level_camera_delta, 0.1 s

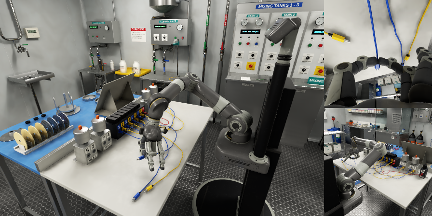R -94 608 722, -24 93 -28, 57 -10 -82, 0, tips 0 -14 158, 30 108 169, 0 9 160, -30 111 168. Base. Camera 668, -1 42 91, 100 2 0

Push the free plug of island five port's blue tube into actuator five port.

R475497496496515500499t500503499i500493504m500493497r500500499 B500500500
